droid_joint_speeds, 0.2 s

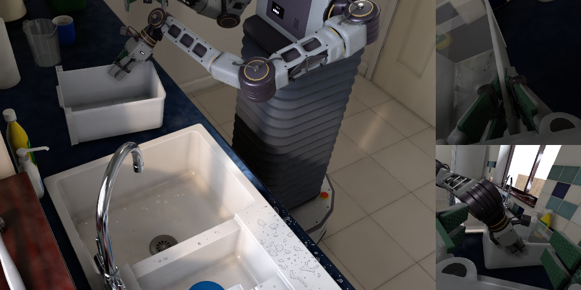R joints -5 29 28 123 -73 73 -50, 493 -294 447, 50 86 -7, 87 -50 0, 112. L joints 69 -1 -81 80 24 -79 -113, 656 -189 291, 72 -10 -69, -20 -98 -7, 6. Torso joints 411. Camera 1077 1066 1214, -41 -59 -69, -85 52 5

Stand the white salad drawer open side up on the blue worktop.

[0.00, 0.00, 0.00, 0.00, 0.00, 0.00, 0.00, 0.00, 0.00, 0.00, 0.00, -0.01, 0.00, 0.01, 0.00, 1.00, 0.000]
